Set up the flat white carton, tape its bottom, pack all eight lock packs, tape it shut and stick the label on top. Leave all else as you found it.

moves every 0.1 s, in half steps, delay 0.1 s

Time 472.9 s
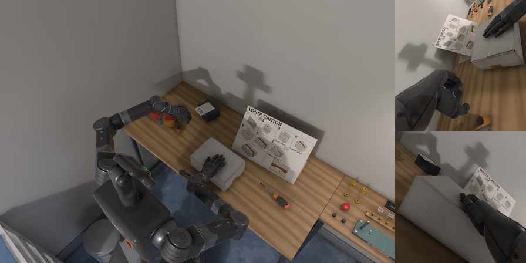C552 R506858459526591534555457572030t556603575i527643597m504654602r483645597l460622585e529813363 L463824526509597521400510500044t515483624i521424625m504424625r487423622l472420609e368787485

Rt503499500l500498502 L403520601486432500500
Ri500496504r499500500l500499501 L405520599484432498500
Ri500497503l500499501 L403522601484432498500
Rt499500500i500497504l500498502 L404522603486430500500
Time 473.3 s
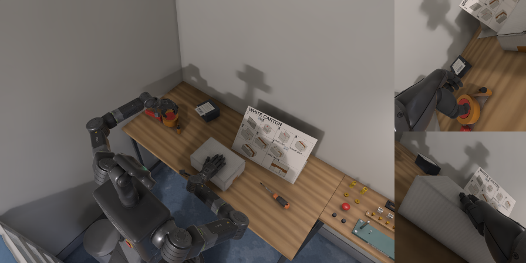C552 R506858459526590534555457572030t558603574i527643597m504653602r482645597l460623585e530813363 L441828548502599512414508450044t515483624i521424625m504424625r487423622l472420609e359784482

Ri500498503l500498502 L402522602486430500500
Ri500497504 L405520602486432500500
Rt498501501i500498503l500499502 L410518595486436500500
L441512561490458500500
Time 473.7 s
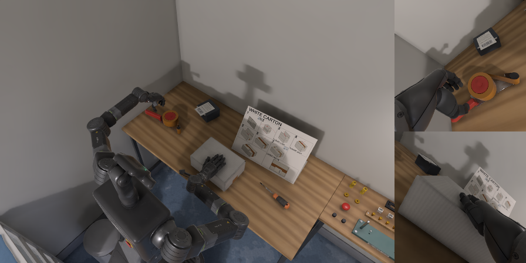C552 R506858459526591534555457572031t557603574i527644597m504654602r482645597l460623585e530813363 L422833567500600501445501417044t515483624i521424625m504424625r487423622l472420609e363785483

Ri500497503r500500499 L477504525497482500500
Ri500494506
Rt499500500i500495505r500499500l500499501
Ri500498502
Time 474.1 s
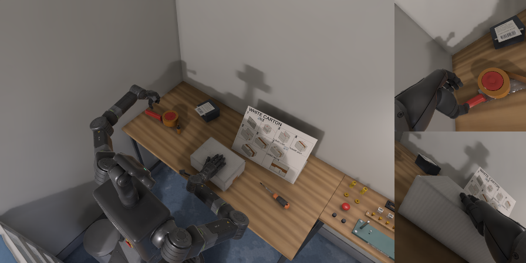C552 R506858459526590534555457572030t556604574i527643597m504654602r482645596l460623586e530813363 L419833570500600500452500412044t515483624i521424625m504424625r487423622l472420609e365785484

Ri500498502
Rr501499501
Rt499501501l501499501 L506500499
Rt498501501 L508500499
Rt499500501r500500501
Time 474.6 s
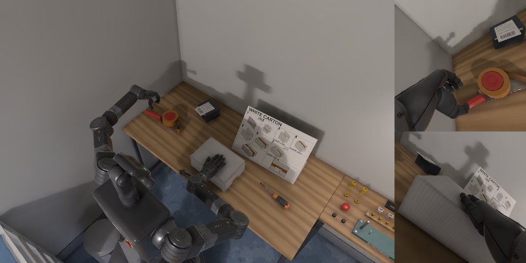C552 R506859459526591533555458572030t556604574i527644597m504654602r482645597l460623585e530813363 L419833570500600500451500413044t515483624i521424625m504424625r487423622l472420609e365785484

Rt495501501i500497503m501496504
Rr500499502
Rt498500500r500500501l500499501
Rt502499500 L501510498
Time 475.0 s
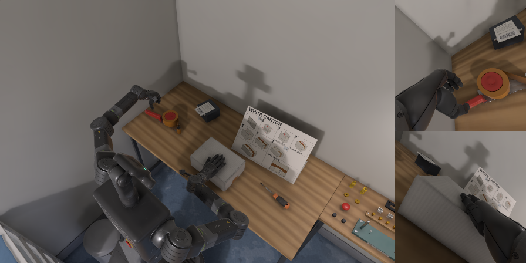C552 R506859459526591534555458572029t553605575i527643596m504654601r482645597l460623585e530813363 L420834570500600500451500413044t515483624i521424625m504424625r487423622l472420609e365785484

Rt503499500 L501546498e503510500
Rt503499500r500497503 L501584498
Rt503499500i499497504r500496504 L503600500
Rr500498502 L503594500
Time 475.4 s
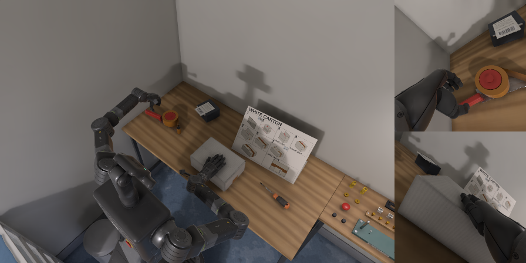C552 R506859459526591533555458572029t554604574i527643596m505654601r482646597l460623585e530813363 L420841570500600500451500413044t515483624i521424625m504424625r487423622l472420609e366787484

Rr500500499 L503578500
Rr501500500 L501566498
Rr500500501l500499502 L501552498
Rm501496505 L501542498t500496500i500504500m500504500r500504500l500505500
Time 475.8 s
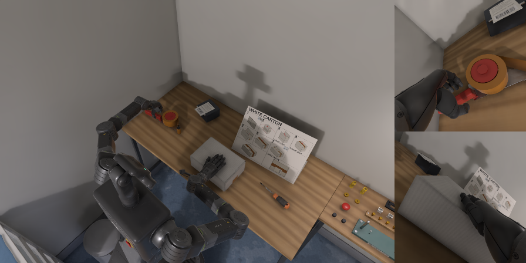C552 R506858459526591534555458572030t555604574i527644597m505653602r483645597l460623585e530813363 L420859570500600500451500413044t515483624i521424625m504424625r487423622l472420609e371795483

Ri500497503r500499501l500498502 L501522498t500495500i500505500m500505500r500505500l500506500
Rr500500499l500499501 Li500505500m500505500r500505500l500506500
Lt500496500i500505500m500505500r500505500l500506500
Ri499497503r500499501l500498501 Lt500497500i500505500m500505500r500505500l500506500
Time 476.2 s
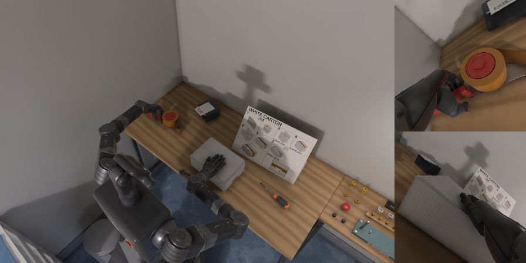C552 R506858459526591534555458572030t555604574i527643597m505654602r482645597l460623585e530813363 L420864570500600500451500413035t515479624i521428625m504428625r487428622l472426609e372797483

Rr500499501l500499501 Lt500496500i500505500m500505500r500505500l500505500
Rl500498502 Lt500496500i500505500m500505500r500505500l500505500
Rm501496504 Lt500496500i500505500m500500499r500506500l500505500
Rt502499501r500499501 Lt500496500i500506500m500498500r500506500l500505500
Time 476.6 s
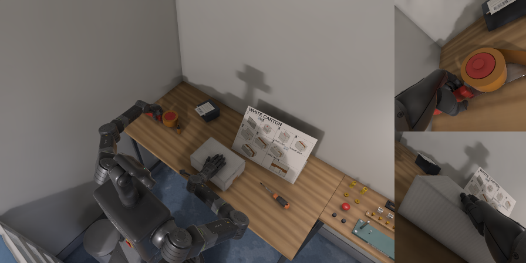C552 R506858459526591534555458572030t555604574i527643597m505654602r482645597l460623584e530813363 L420864570500600500451500413025t515474624i521434626m504434626r487434622l472433609e372796483

Rr500499502 Lt500496500i500506500m500498500r500506500l500505500
Lt500499499i500502499r500501500l500503500
Lt501487496i499507497m500504499r501503499
Rt502499500r500499501 Lt502475491i499512495m500507497r501505498
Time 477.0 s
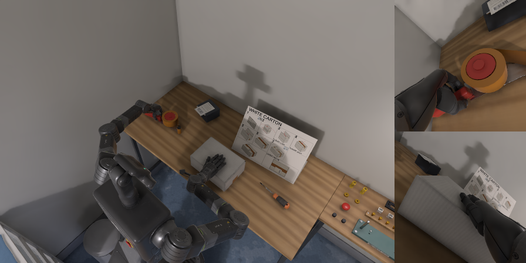C552 R506858459526591534555458572030t556604574i527643597m505653602r482645597l460623585e530813363 L420863570500600500451500413022t515473624i521438626m504433625r487439622l472439609e372796483

Rr499500500 Lt503469488i499515494m500508497l500501500
Rt501499500r499500500 L504488498502500504500
Rm500496505r500499501l500498503 L513462495509500519500i499516494l501502500
Rt501499501r501500500 L527432487518500533500i499517494
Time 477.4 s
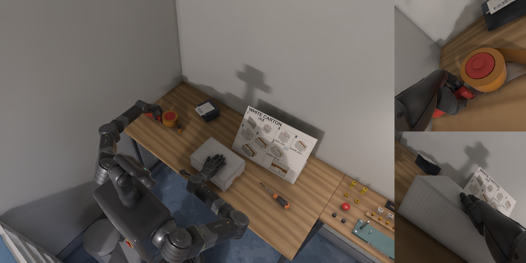C552 R506858459526591534555458572030t556604574i527643597m504653602r482646597l460623585e530813363 L420863570498600501451500413017t516469624i521438625m504438624r488439622l472439609e371795483

Rt503498501r501500500 L540412479526500546500t502472489m500505499l501503499
Rm501496504r501499501l500499501 L549402473530500554500i500519493m500505498r500506498
Rr500499501l500498502 L560398467534500559500
Rt503499500l500499501 L571398462536500560500e563478518
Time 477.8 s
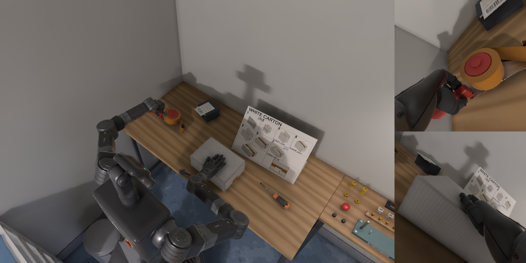C552 R506858459526591534555458572031t557603574i527643597m504654602r483645597l460623586e530813363 L424849567472595514451499413016t517468623i521437626m504437624r487439622l472439609e371791485

Rt503499500 L575394460536500560500e579480517
Rl500499501 L571386462530500554500t500474490l500502500e580474515
Rt499500500 L558374468524500542500e570470513
Rt498501500i500497504 L542378476516500529500e547462509
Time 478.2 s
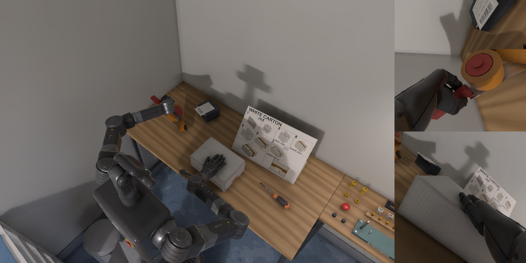C552 R506858459526591534555458572031t558603574i527643597m504653602r482645597l460623585e530813363 L436829561440573533451500413016t517469623i522437626m504438624r487440622l473440609e384787488

Rt496501501 L523416485
Rt495501501
Rt495501501r500499501
Rt496501501i500498503 Lt499473489
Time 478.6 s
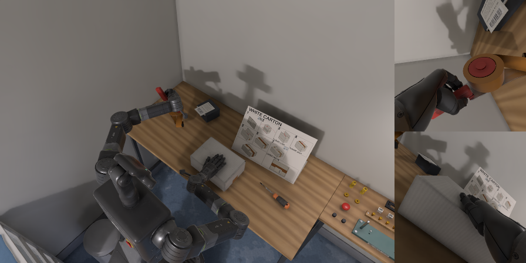C552 R506859459526591534555458572030t555604574i527644597m504654602r482645597l460623585e530813363 L441813558431562538451500413017t517469624i522438626m504438623r487440622l472440609e390782489

Rt497501501 L502494497
R503496495t496501501i500497504m501496505 L525476469506512499500
R502474497i500494506 L555450426513528499500
R503468510494498505500t499500500i500494506m501496505 L578430391518540498500
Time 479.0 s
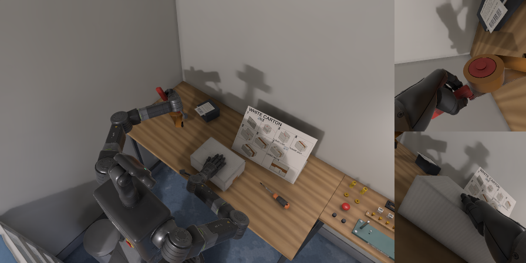C552 R506858459526591533555458572028t551605575i527643598m504653603r482645597l460622586e530812363 L444811556433561542447501415017t517469624i522438626m504438623r487440622l472440609e389781489

R503474527497496505500t504499499m501497503l501499500 L585424378521542498500
R508490533498494503500t505499499i500499501m500499500e498480523 L583428380521542498500e508484503
R515498530i501500500l500501499 L585434381521544498500t498473489l501501500e520482502
R516512519t500501500i501501499 L586436380518546498500
